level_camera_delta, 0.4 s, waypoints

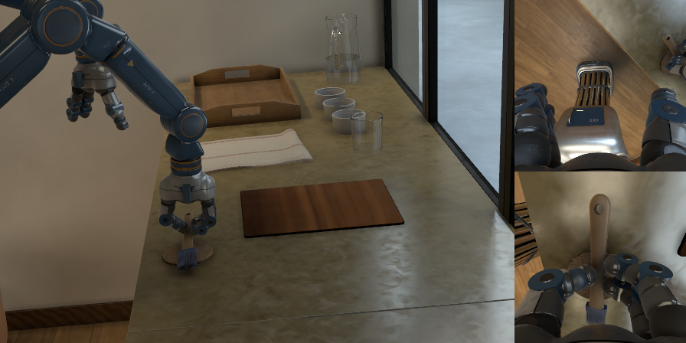R -182 673 1539, -5 100 3, 100 5 4, 6, tips 0 -16 108, 15 13 109, -15 13 109. L -360 480 1690, 0 100 0, 74 0 -67, 115, tips 0 72 116, 15 -71 117, -15 -71 117. Camera 718, -3 35 94, 100 7 0

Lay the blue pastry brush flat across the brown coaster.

R499512499501500500494t500506496i500496497m500496497 L500500500
